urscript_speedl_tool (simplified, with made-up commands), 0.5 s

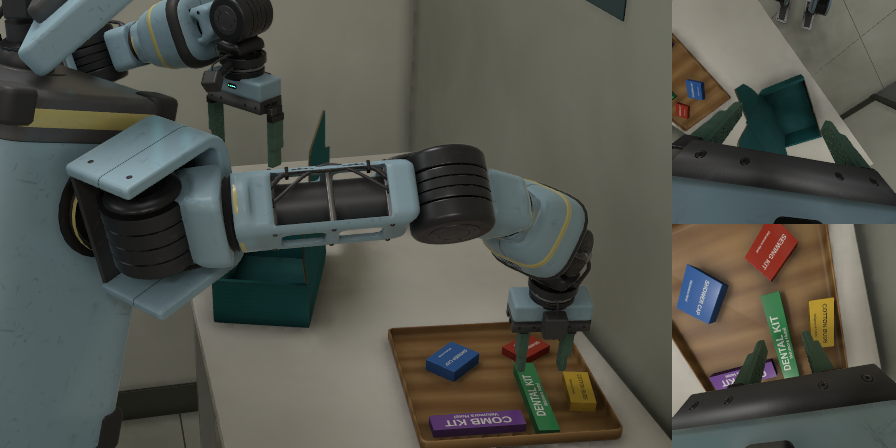R 307 868 1332, -1 99 14, 100 0 5, 49. L -133 618 1535, 0 100 0, -76 0 65, 110. Base. Camera 937, 0 44 90, 100 -1 0

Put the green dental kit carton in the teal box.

right: speedl(in_tool([-0.004, -0.014, 0.083, 0.02, -0.02, -0.02]), a=5)
right: rq_move(155)
left: speedl(in_tool([0.000, 0.000, 0.000, 0.00, 0.00, 0.00]), a=5)
left: rq_move(0)
set_base([0.000, 0.000, 0.000])
